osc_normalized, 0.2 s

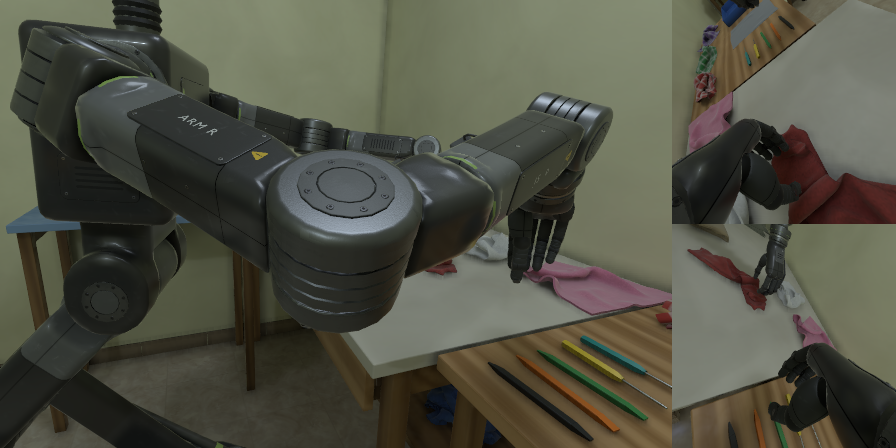R 570 -180 942, 0 0 -100, 53 85 0, 37, tips 15 21 124, 21 73 125, 4 73 125, -12 73 122, -28 75 109. L 588 198 860, -7 19 -98, -33 92 21, 47, tips 15 -16 124, 21 -77 126, 4 -78 125, -13 -78 121, -27 -80 110. Base. Camera 235 -663 1139, 13 96 -26, 99 -12 4

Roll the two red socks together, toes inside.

[0.000, 0.000, 0.000, 0.000, 0.000, 0.000, 0.23, 0.000, 0.000, 0.000, 0.000, 0.000, 0.000, 0.000, 0.000, 0.000, 0.000, 0.000, 0.000, 0.000, 0.000, 0.000, 0.007, -0.019, 0.049, 0.000, 0.000, 0.000, 0.03, 0.000, 0.000, 0.000, 0.000, 0.000, 0.000, 0.000, 0.000, 0.000, 0.000, 0.000, 0.000, 0.000, 0.000, 0.000, 0.000, 0.000, 0.000]
